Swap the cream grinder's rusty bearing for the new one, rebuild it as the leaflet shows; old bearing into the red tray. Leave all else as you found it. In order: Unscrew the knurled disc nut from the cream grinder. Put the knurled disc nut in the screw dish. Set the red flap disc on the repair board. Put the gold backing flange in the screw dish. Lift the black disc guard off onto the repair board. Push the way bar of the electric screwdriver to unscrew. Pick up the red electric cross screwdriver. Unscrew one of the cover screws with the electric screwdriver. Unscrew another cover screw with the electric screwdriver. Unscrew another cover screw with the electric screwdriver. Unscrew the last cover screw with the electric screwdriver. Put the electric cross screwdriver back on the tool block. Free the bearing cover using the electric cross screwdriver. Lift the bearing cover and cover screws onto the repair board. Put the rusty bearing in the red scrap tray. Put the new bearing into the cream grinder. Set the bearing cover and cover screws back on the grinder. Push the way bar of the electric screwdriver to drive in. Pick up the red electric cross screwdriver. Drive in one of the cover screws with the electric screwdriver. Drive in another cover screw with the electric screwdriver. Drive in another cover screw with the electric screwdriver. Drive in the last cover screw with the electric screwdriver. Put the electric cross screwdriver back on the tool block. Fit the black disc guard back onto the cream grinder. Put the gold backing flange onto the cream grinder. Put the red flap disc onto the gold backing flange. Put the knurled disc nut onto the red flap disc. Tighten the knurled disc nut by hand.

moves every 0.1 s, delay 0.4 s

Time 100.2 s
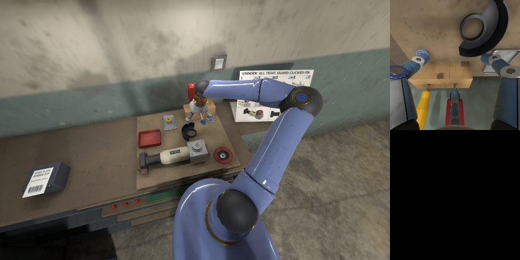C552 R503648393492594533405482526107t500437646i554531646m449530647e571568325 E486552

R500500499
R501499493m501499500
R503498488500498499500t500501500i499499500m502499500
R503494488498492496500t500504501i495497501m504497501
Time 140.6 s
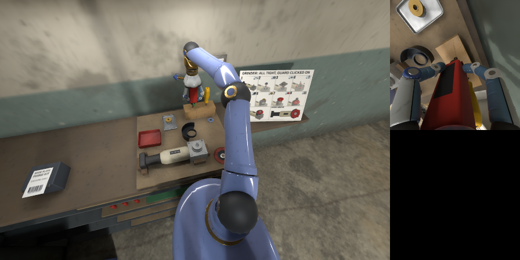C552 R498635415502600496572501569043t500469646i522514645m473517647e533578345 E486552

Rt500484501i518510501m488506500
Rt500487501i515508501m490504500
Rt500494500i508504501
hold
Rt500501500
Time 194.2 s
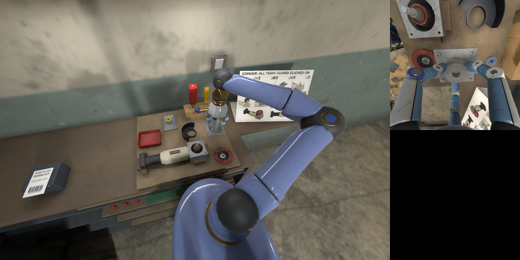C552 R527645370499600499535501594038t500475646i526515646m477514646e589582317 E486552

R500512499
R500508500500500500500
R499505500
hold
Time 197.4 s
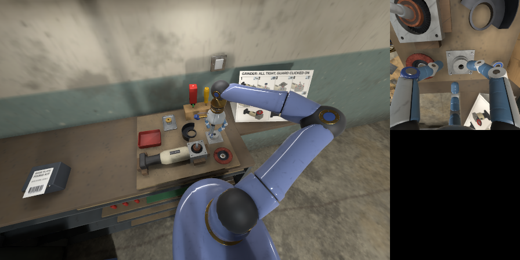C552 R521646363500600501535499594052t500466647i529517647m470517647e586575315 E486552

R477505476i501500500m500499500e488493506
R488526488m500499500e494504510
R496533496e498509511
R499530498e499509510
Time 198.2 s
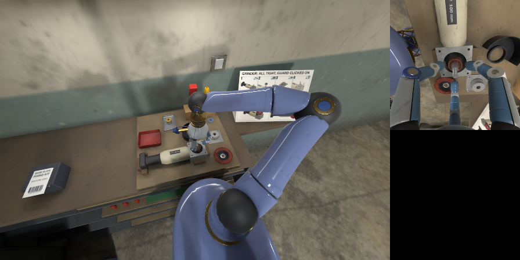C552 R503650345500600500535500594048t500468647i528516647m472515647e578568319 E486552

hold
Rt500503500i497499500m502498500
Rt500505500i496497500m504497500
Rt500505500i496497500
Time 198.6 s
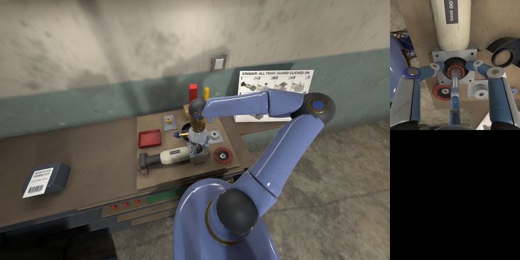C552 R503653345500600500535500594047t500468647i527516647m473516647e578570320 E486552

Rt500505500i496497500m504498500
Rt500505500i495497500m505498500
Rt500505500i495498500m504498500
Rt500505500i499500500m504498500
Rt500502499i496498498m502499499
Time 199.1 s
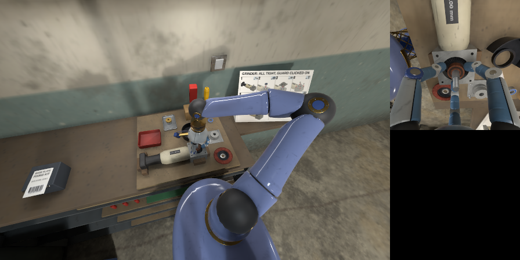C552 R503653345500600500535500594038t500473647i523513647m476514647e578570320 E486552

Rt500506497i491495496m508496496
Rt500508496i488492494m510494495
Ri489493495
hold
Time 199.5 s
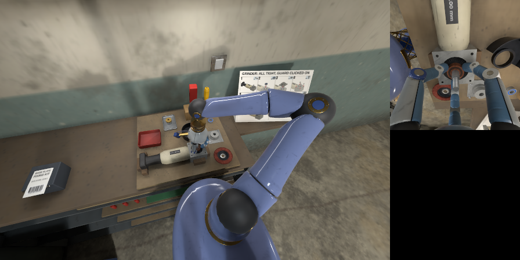C552 R503653345500600500535500594032t500477647i522513647m479512647e578570320 E486552

hold
R501494500
R500489500
R500485500
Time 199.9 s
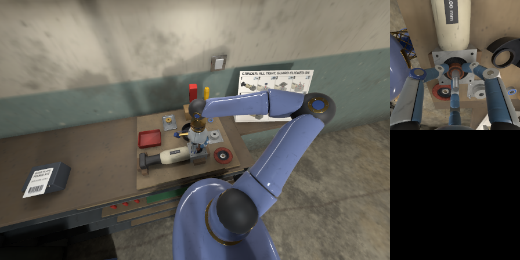C552 R503653345500600500535500594030t500478646i521512646m480512646e578570320 E486552

R500482500
R500476500e501495494
R499471501500499500500e500495494
R490472504499495500500e491495503
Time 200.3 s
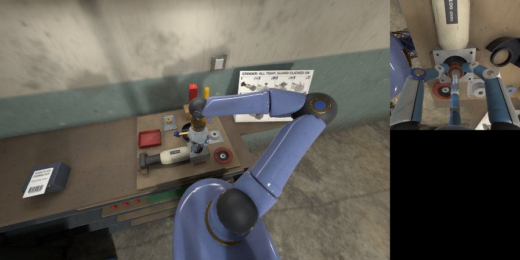C552 R503649345500600500535500594030t500478646i521512646m480511646e578568319 E486552

R477478508499490499500t500509496i487493494m512495495e480496515
R463494514500488499500t500510496i485492493m513494494e468500528
R454510518500488500500t500507497i489494495m510496496e460506535
R451517519500488500500t500508497i488493495m511495495e456510536
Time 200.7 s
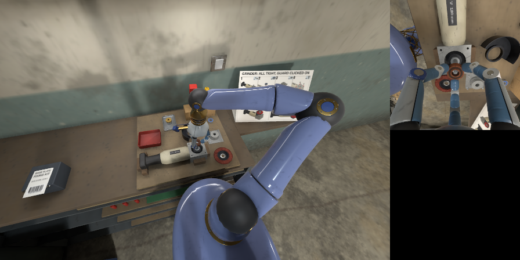C552 R501638346499600500532500595030t500478646i521512646m480511646e577565317 E486552

R450518519501488501500t500509497i486492494m512494495e455514534
R449518518501488501500t500510496i485491493m514493494e454517530
R449518519501488501500e453519526
R449518519501488501500e452521523
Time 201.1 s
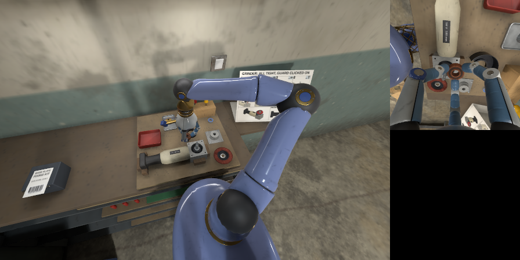C552 R483639353501600499514501599030t500478646i521512646m480512646e561567331 E486552

R450518519501488501500
R451518519501488501500
R455516517501489501500e457527512
R469511512501492501500e474543515
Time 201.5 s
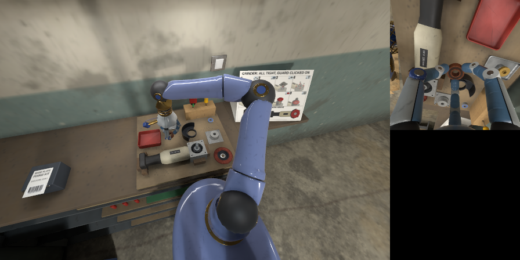C552 R464646360501600499499501600030t500478646i521512646m480512646e540576343 E486552

R487506506e492536511
Re501515504
Rt500508497i487493495m512495495
Rt500507497i489495496m510496496
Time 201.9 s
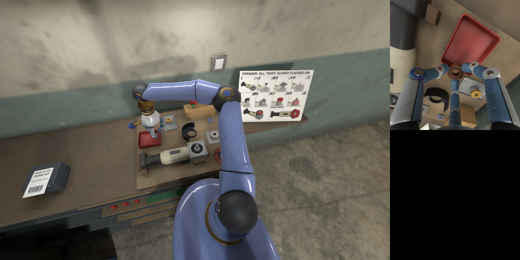C552 R444654368501600498481502598030t500478646i521512646m480512646e523589350 E486552

R500500501
hold
R499500500501500501500i489494495
R496506502500499504500e504499500
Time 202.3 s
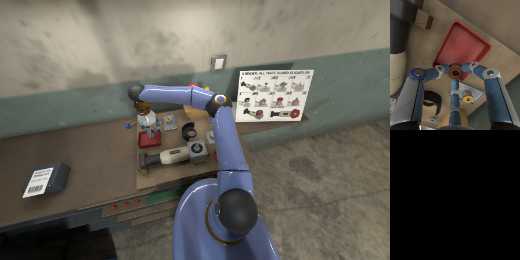C552 R443654369500600499481501598030t500478646i521512647m480512646e522593351 E486552

R492513503499498506500e503499500
R493520503499498505500i488493495e501500500
R495523501500499503500t500508497i487493494m512494495e500500500
R498520500t500509496i485492493m513494494e500503501
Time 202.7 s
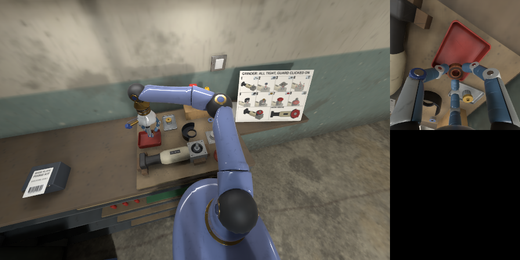C552 R442655369499600500480500598030t500478646i521512647m480512646e523592351 E486552

R500514500t500510496m514493494e500503501
R500507500t500508497i487493494m512495495
Rt500506497i489494495m510496496
hold
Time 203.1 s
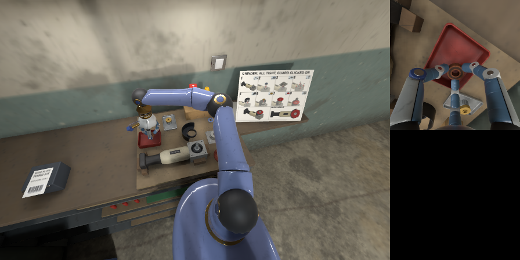C552 R440664370493600499478500598030t500478646i521512646m480512646e523593351 E486552

hold
Rt500504499i494497498m505498498
Rt500501500i499500500m501500500
Rt500499500i501501500m499500500
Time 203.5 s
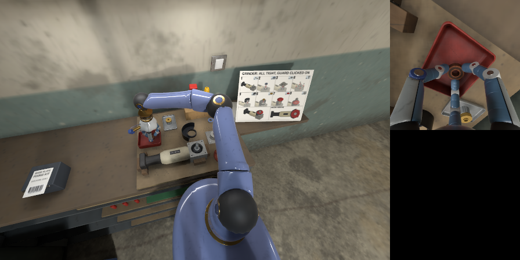C552 R440666370493600499478499598030t500478646i521512646m480512646e522594351 E486552

Rt500499500i501501500m499501500
Rt500498500i502501500m498501500
Rt500497500
Rt500498500
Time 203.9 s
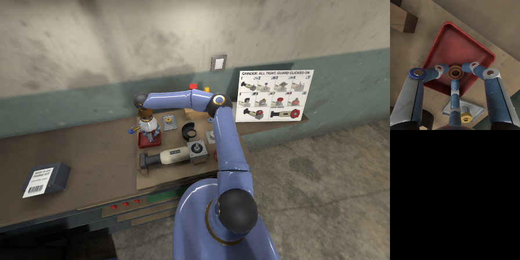C552 R440666370493600499478499598033t500477646i522513647m479513647e523594351 E486552

Rt500498500m499501500
hold
Rt500499500m499500500
R500494500t500499500m499500500
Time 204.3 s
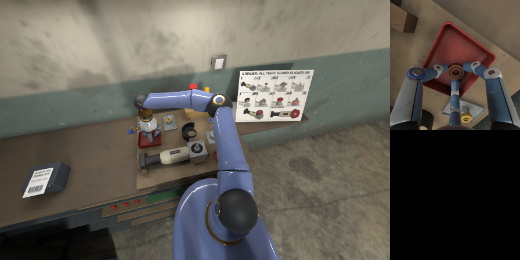C552 R440666370493600499478499598037t500474646i524514647m477513647e523593351 E486552

R500485500
R504476501
R510468502
R523472503500499499500t500499500i501501499m499500500
R542486506
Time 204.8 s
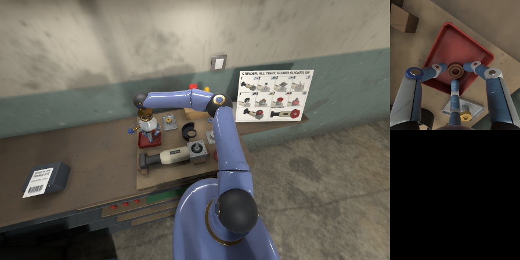C552 R440662370493600499478499598039t500472646i524514647m476514647e523592350 E486552

R554497509500500498500t500499500i501501500m499501500e547496496
R559502510e549500494
R558503512t500499500i501500500m499501500e547500491
R557502514500500498500e544500489
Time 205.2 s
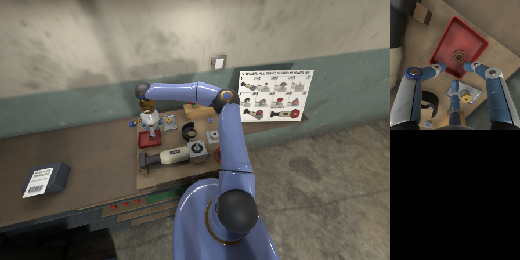C552 R450653372494600500478499597041t500472646i524514646m476514647e532585348 E486552

R556502517t500499500i501500500
R555503520500500498500
R554503523t500499500i501501500m499500500
R552502527500500498500e522494486
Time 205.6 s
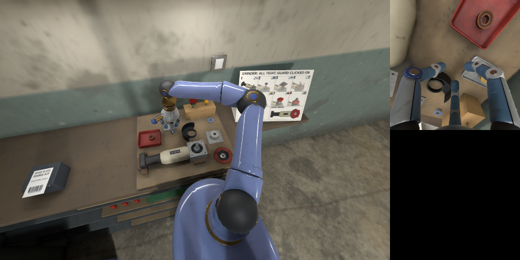C552 R475654376495600500478499597043t500471646i525515646m475515647e553585344 E486552

R550502530500500498500t500499500
R549501531
R548502531501500498500t500499500i501500500m499501500
R545503530501500498500
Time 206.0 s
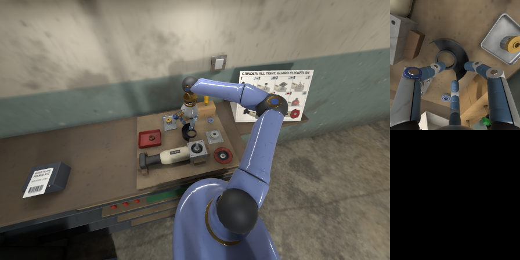C552 R501655388497600500477500597045t500470646i526515647m474515647e566585338 E486552

R534506524
R521512514
R509512506
R502506502e498498501
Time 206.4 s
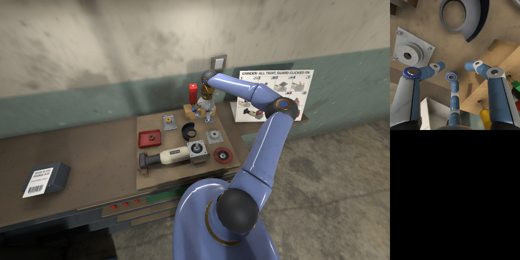C552 R522656400498600499477500597046t500469646i527515647m473516647e572587336 E486552

R500501501501500499500e497494500
Re499498500
R500500499
hold
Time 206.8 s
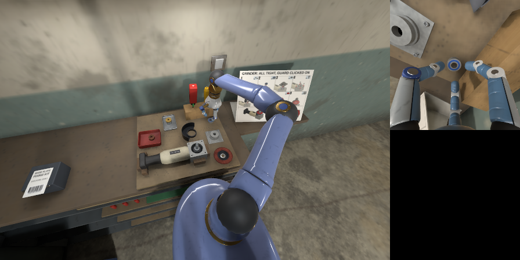C552 R525660403499600500477500597047t500469646i527515647m473516647e572589336 E486552

hold
hold
R500507498
R501514496e500499500
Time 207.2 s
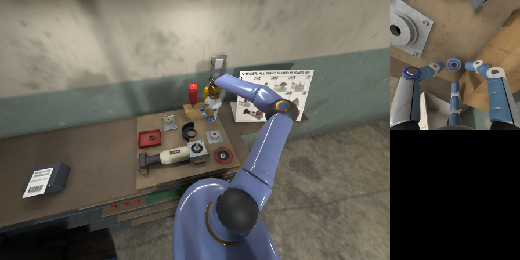C552 R525660403500600500477500597047t500469646i527515647m473516647e572588336 E486552

R501516497500501500500e498496500
R500514499e498498501
R500508499500500500500
hold
hold
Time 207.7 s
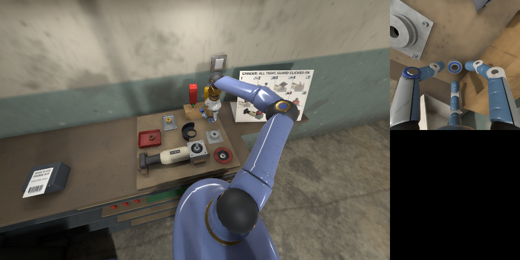C552 R526664402500600500477500597047t500469646i527515647m473516647e572588336 E486552

Rt500502500i498499500m503498500
Rt500505500i496498500m505497500
Ri496498500
Rt500505500i496498500m505497500
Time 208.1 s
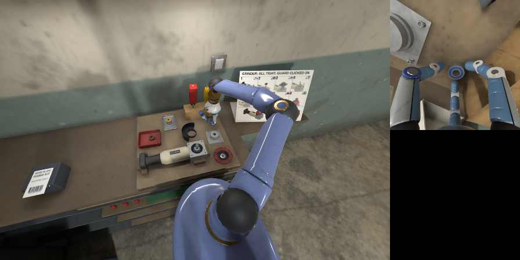C552 R526667401500600500478500598047t500469646i527515647m473516647e572588336 E486552

Rt500505500i496498500m505497500
Rt500504500i496498500m505497500
Rt500504500i499500500m501500499
R500500500t500504500m500500499
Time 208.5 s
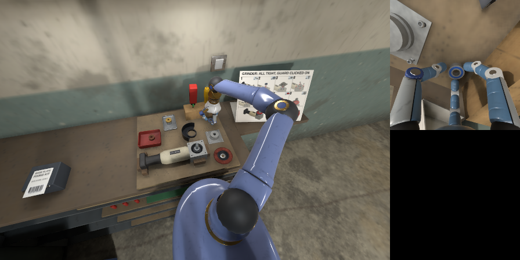C552 R526667401500600500478500598035t500475646i523513647m478513647e572588336 E486552

Rt500501500i497499499m504498499
Rt500504498i491495496m510494496
Rt500509496i485491493m516491493
Rt500512494i482490491m519490491
Ri483491492
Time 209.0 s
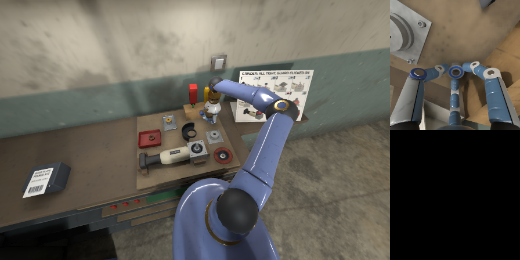C552 R526667401500600500478500598030t500479647i522512647m480511647e572588336 E486552

R500501500t500506497i491496497m512494495
Rt500503499i492497497
Rt500504499i491496497m509495496
Rt500505498i490496496m510495495
R500502500t500506497i489495495m511494494
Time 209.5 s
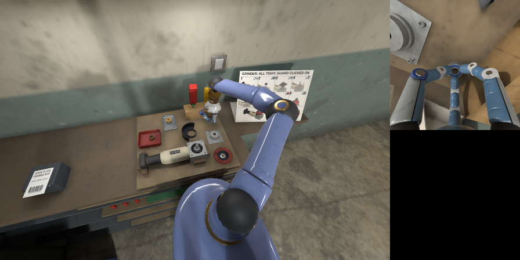C552 R526666402500600500478500598020t500483644i518508645m485508645e572588336 E486552

R500495500t500507497i488495495m512493494
R499486498i487494494m513493493
R496475490
R492470479
R487472467
R483477457
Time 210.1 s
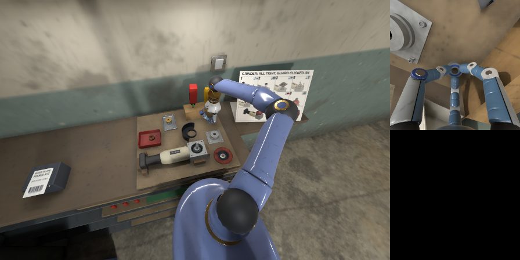C552 R526665401500600500478500598020t500483645i518508645m485509645e572586335 E486552

R482479452
R482480452e504479480
R481480452498500500500e503481481
R481480452e501480481
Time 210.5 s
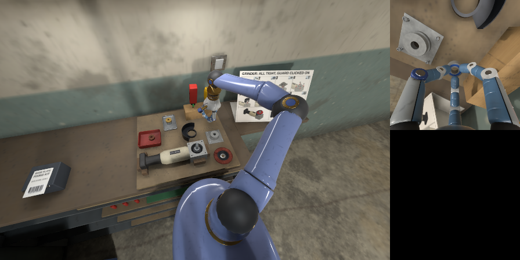C552 R521653391500600501478499598020t500482645i518508645m485508645e574576328 E486552

R481480452e499479481
R482481453e498481481
R483482455e497484483
R485485460498500500500e497487486
